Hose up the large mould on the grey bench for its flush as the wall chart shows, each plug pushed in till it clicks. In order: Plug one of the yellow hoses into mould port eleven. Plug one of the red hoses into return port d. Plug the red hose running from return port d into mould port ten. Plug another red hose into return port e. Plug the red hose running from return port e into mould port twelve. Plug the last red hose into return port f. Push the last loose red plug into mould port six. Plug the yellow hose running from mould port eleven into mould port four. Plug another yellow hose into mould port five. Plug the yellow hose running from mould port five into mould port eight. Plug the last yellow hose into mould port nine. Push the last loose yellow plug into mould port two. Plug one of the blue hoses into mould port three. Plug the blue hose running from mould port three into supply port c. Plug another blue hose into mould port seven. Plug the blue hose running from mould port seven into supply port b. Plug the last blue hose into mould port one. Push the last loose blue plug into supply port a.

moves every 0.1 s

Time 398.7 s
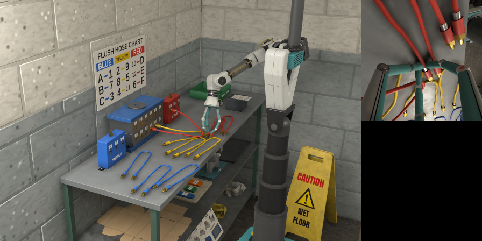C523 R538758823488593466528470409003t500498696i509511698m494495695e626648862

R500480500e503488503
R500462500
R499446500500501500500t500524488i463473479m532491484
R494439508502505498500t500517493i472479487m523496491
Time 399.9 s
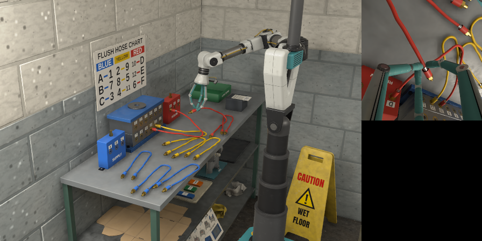C523 R522732847483598487467482407004t500498697i510510699m493494696e622635864

R483497523507540501500t500519491i469478484m526495488
R484498520507540503500t500523488i464475480m531492484e494501499
R485498519507540504500t500527486i460472476m535489481
R485498518506540506500t500530484i456470473m539487478
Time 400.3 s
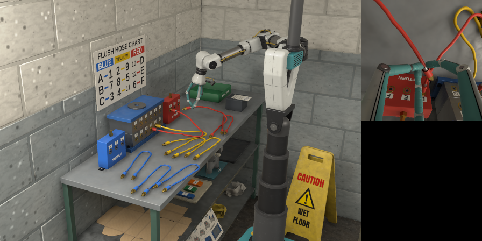C523 R516731857479598505426488433004t500498696i510510698m493494695e619635863

R486499517506540508500t500529485i457471474m537488479
R487502517505539509500t500521490i466476482m529494486
R487504516505538510500t500513495i475482489m519499493
R488512514504533510500t500511495i478483490m517500494
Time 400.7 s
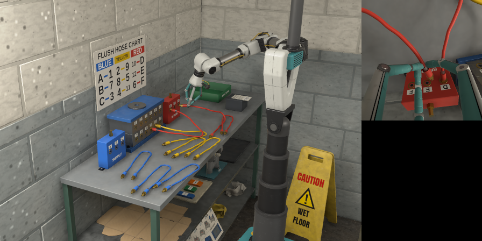C523 R511732864476595521407483469004t500498697i511510699m493494696e617639862

R489520511503527509500
R489521509502518507500t500512495
R487516507
R490509504
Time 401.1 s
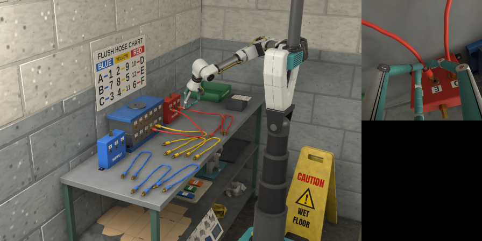C523 R507739868474592527404476487005t500498697i511510699m493494696e614645861

Rt500514494i475482488m520498492
Rt500518492i470479485m525496489
Rt500521490i466477482m529493486
Rt500525488i461474479m533491483
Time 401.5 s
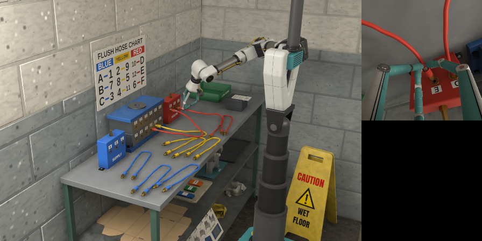C523 R506739868473592528404476488004t500498697i511510699m493494696e613646860

Rt500528485i457472474m537489479
R500498499t500531483i454469471m541487476
R498497499500501500500
R496497500
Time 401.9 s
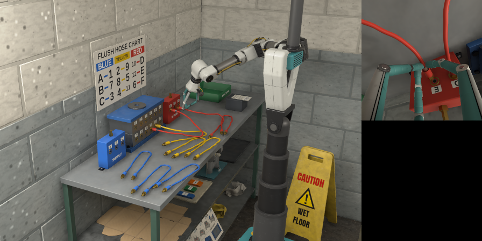C523 R506739868473592528404476488004t500499696i510510698m494493695e612646860

R494496500
R494497501e495495499
R495498501e496496499
R495500502
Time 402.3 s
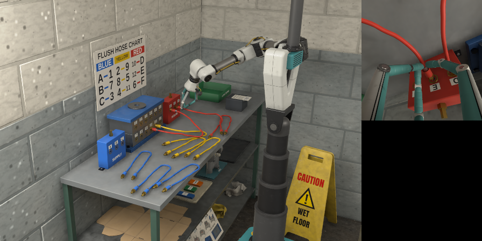C523 R504739869474592528404476488004t500499696i510510698m494493695e611645860

R496501502
R495501502
R494500502i454470471
R492500503
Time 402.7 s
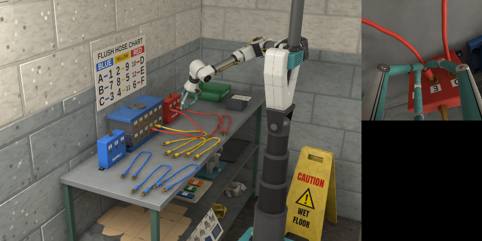C523 R504740870474593528403476488004t500498696i510509698m494492695e610645860

R492499504501498501500
R491497505501497502500
R491496506501496502500
R490496507501496502500
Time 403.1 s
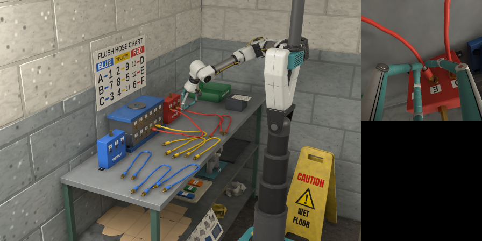C523 R504741870473592527404476485006t500496697i510507698m494491695e610645859

R489495506501497502500
R489495504
hold
hold
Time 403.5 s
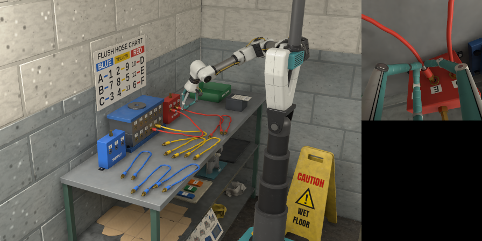C523 R504741871473592527404476484007t500495697i510506698m494490695e610645860

R494495500
R499495499
R504495497
R507496496
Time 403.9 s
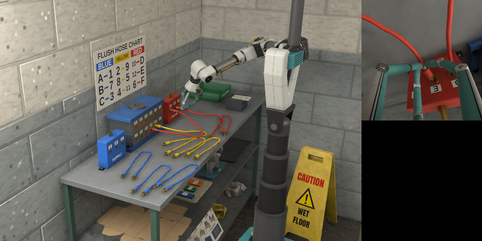C523 R504740870471592527405475483006t500496697i510508698m494491695e611645860

R507497496
hold
hold
hold
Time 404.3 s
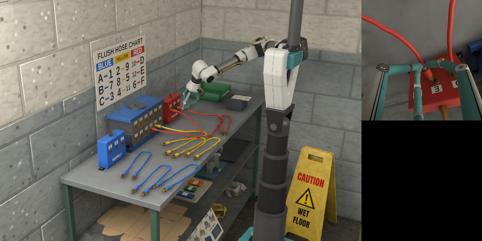C523 R506740870471592527405475483005t500497696i510508698m494491695e614645861

hold
hold
R499498496
R496497494
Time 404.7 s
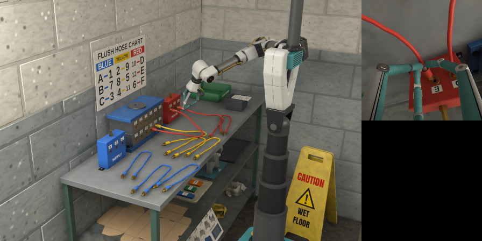C523 R506740870471592527405475483005t500497696i510508698m494491695e614645861

R494498495
R494500498
R495501500
R497501500
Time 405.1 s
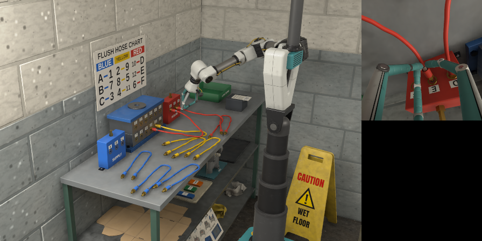C523 R504740869471592527405475483005t500497696i510508698m494491695e612646860

R498500501
R498500501
R498501501
R497501501
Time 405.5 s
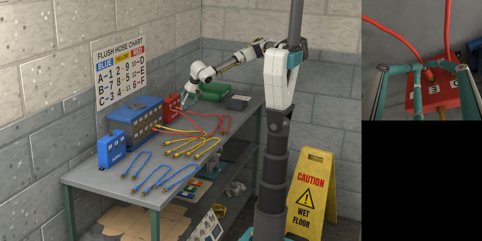C523 R503741870471592527405475483005t500497696i510508698m494491695e611646860

R496500501
R495499501
R494497501500500499500
R493495501499499498500
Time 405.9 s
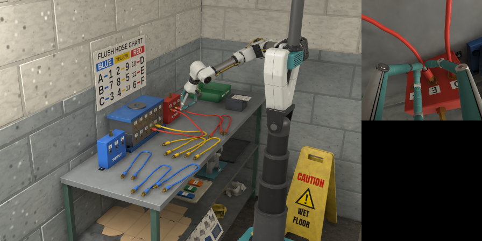C523 R503741870472592527405476483005t500497697i510508698m494491695e610646859

R492493501499499497500
R492493501498499497500
R492493501
hold
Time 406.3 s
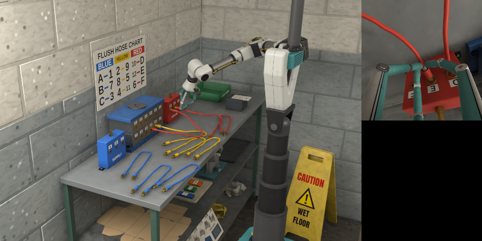C523 R502740871475594525404478483005t500496697i510508698m494491695e608645859

hold
hold
hold
R495496501
